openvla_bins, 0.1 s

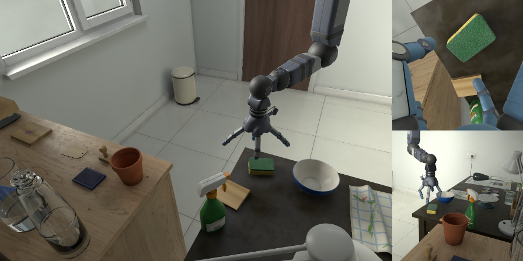R 222 60 922, 8 78 62, -11 62 -78, 87, tips 0 -52 147, 114 0 129, 0 50 147, -114 0 129. Base. Camera 745, -8 -78 -62

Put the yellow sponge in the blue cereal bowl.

130 129 129 128 128 128 149 128 130 128 128 128 128 128 128 128 128 128 128 128 128 128
